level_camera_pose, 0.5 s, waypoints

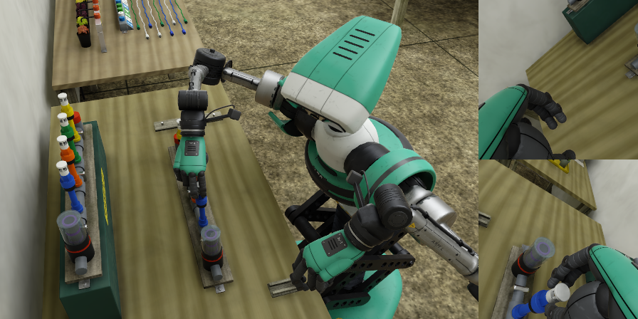R -103 822 811, 0 100 -4, -3 -4 -100, 16, tips 14 31 124, 24 62 125, 6 61 124, -10 43 56, -22 42 51. L 145 758 505, 0 100 0, 97 0 23, 35, tips 15 -22 124, 24 -72 125, 6 -72 125, -10 -40 66, -22 -39 59. Base. Camera 1001, 0 67 75, 100 1 0
R474705453500600496497496400016t500500500i500500500m500500500r500500500l500500500 L536689376500600500597500523035t500500500i500500500m500500500r500500500l500500500 B500500500

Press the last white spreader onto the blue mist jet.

R474700452500600496497496400031t501493500i499508500m500509501r500496508l500497508 L536689376500600500598500522036t500501500i500499500m500501500r500500499l500499499
